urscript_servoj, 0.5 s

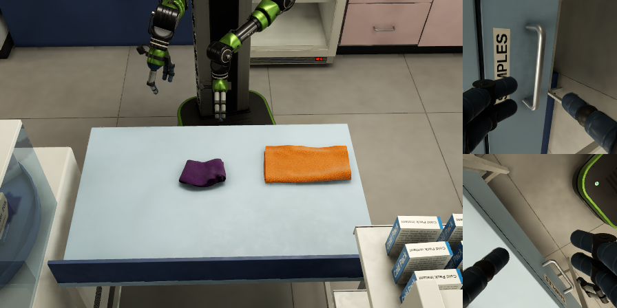R joints 12 -13 131 -18 -82 -155, 400 -323 255, 0 0 -100, -76 65 0, 56, tips 0 -37 146, 12 36 147, -12 36 147. L joints -56 1 80 -11 -70 47, 428 -123 76, 80 -17 -57, -56 12 -82, 40, tips 0 29 146, 12 -29 147, -12 -28 147. Torso joints 658. Base. Camera 1758 -389 1433, -64 15 -76, 22 97 0
servoj([0.2078, -0.2340, 2.2873, -0.3130, -1.4234, -2.7028]) # right
rq_move(141) # right
set_thumb([0.000, -0.037, 0.146]) # right
set_index([0.012, 0.036, 0.147]) # right
set_middle([-0.012, 0.036, 0.147]) # right
servoj([-0.9857, 0.0146, 1.3991, -0.1960, -1.2274, 0.8224]) # left
rq_move(173) # left
set_thumb([0.000, 0.029, 0.146]) # left
set_index([0.012, -0.029, 0.147]) # left
set_middle([-0.012, -0.028, 0.147]) # left
set_torso([0.658])
set_base([0.000, 0.000, 0.0000])

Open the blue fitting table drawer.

servoj([0.2078, -0.2355, 2.2891, -0.3130, -1.4233, -2.7028]) # right
set_thumb([0.000, -0.038, 0.146]) # right
servoj([-0.8884, 0.1751, 1.0818, -0.1898, -1.0551, 0.7528]) # left
rq_move(209) # left
set_thumb([0.000, 0.020, 0.146]) # left
set_index([0.012, -0.019, 0.147]) # left
set_middle([-0.012, -0.019, 0.147]) # left
